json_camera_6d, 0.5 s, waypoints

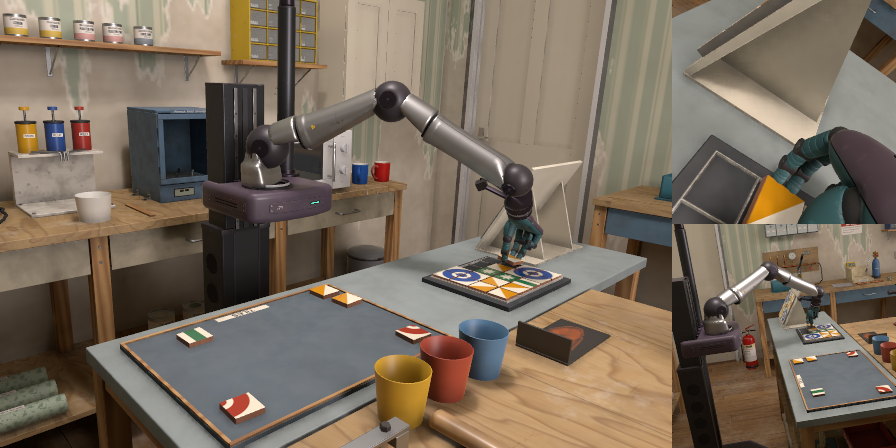R 452 82 1399, -18 95 27, 72 -7 69, 43, tips 14 16 124, 24 74 125, 6 74 126, -10 44 56, -22 42 51. Base. Camera 1311, 3 -97 -24
{"arm": {"position": [0.452, 0.082, 1.399], "rotation": [-0.672, -0.319, 0.669, 0.720, -0.067, 0.691], "gripper": 0.043, "thumb": [0.014, 0.016, 0.124], "index": [0.024, 0.074, 0.125], "middle": [0.006, 0.074, 0.126], "ring": [-0.010, 0.044, 0.056], "little": [-0.022, 0.042, 0.051]}, "base": [0.000, 0.000, 0.000]}

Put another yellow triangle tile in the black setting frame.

{"arm": {"position": [0.454, 0.091, 1.401], "rotation": [-0.678, -0.272, 0.683, 0.721, -0.063, 0.690], "gripper": 0.028, "thumb": [0.015, 0.028, 0.122], "index": [0.023, 0.068, 0.124], "middle": [0.006, 0.068, 0.124], "ring": [-0.010, 0.044, 0.056], "little": [-0.022, 0.042, 0.051]}, "base": [0.000, 0.000, 0.000]}
